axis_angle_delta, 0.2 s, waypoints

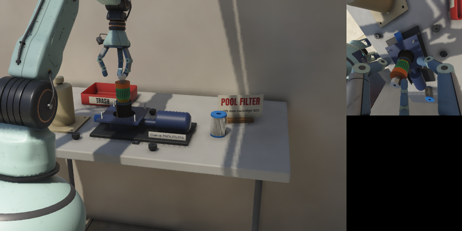R 487 87 958, -25 -8 -97, 73 -67 -13, 64, tips 0 -40 147, 34 20 147, -34 20 147. Base. Camera -736 -735 1389, 83 41 -38, 44 -90 -1

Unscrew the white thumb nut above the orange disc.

position: -1.5 0.8 0.0; gripper: 6.4; thumb: 0.0 0.0 0.0; index: 0.1 0.0 0.0; middle: -0.1 0.0 0.0
base: 0.0 0.0 0.0
